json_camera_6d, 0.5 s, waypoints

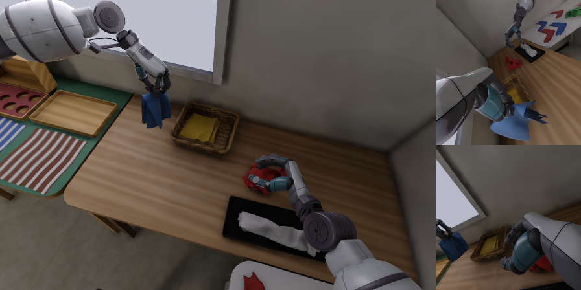R 124 80 662, -78 -7 62, 49 -69 53, 37, tips 21 29 153, 30 87 154, 6 86 154. L -222 -191 771, -7 57 82, -96 -27 11, 0, tips 20 -44 154, 30 -62 155, 6 -61 154. Base. Camera 777, 7 -58 -81
{"right": {"position": [0.124, 0.080, 0.662], "rotation": [-0.390, -0.718, -0.576, 0.489, -0.692, 0.531], "gripper": 0.037, "thumb": [0.021, 0.029, 0.153], "index": [0.030, 0.087, 0.154], "middle": [0.006, 0.086, 0.154]}, "left": {"position": [-0.222, -0.191, 0.771], "rotation": [-0.286, 0.773, -0.567, -0.956, -0.274, 0.109], "gripper": 0.000, "thumb": [0.020, -0.044, 0.154], "index": [0.030, -0.062, 0.155], "middle": [0.006, -0.061, 0.154]}, "base": [0.000, 0.000, 0.000]}

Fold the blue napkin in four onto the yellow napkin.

{"right": {"position": [0.124, 0.080, 0.663], "rotation": [-0.390, -0.718, -0.576, 0.489, -0.692, 0.532], "gripper": 0.037, "thumb": [0.022, 0.029, 0.153], "index": [0.030, 0.087, 0.154], "middle": [0.006, 0.087, 0.154]}, "left": {"position": [-0.230, -0.214, 0.816], "rotation": [-0.270, 0.776, -0.570, -0.960, -0.264, 0.095], "gripper": 0.000, "thumb": [0.023, -0.063, 0.148], "index": [0.029, -0.052, 0.151], "middle": [0.006, -0.057, 0.152]}, "base": [0.000, 0.000, 0.000]}
